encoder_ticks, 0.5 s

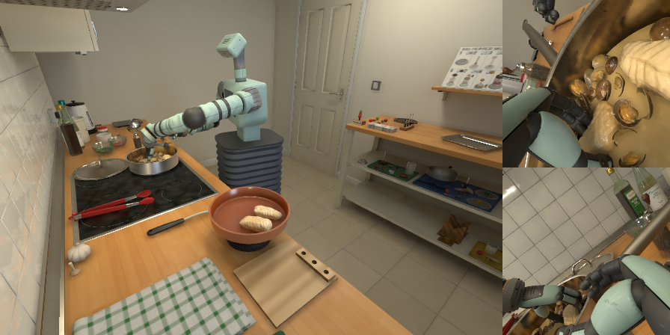R joints 12 38 -38 122 -11 -29 146, 445 -61 1003, 35 93 -10, 94 -35 0, 46, tips 13 10 104, 18 69 105, 3 69 105. L joints 80 40 -88 77 114 -36 -40, 564 41 928, 29 1 -96, -6 100 0, 35, tips 13 -13 105, 17 -63 105, 4 -59 105. Torso joints 305. Base. Camera 460 1313 1437, -32 -84 -44, -93 36 -1
2189,2477,1616,3431,1926,1721,3705,46,13,10,104,18,69,105,3,69,105,2962,2501,1045,2921,3345,1636,1588,35,13,-13,105,17,-63,105,4,-59,105,305,0,0,2048

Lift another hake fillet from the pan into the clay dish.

2189,2477,1616,3432,1926,1721,3704,46,13,10,104,18,68,105,3,69,105,3004,2533,1053,2961,3358,1600,1633,23,13,-21,104,17,-56,105,4,-55,104,305,0,0,2048
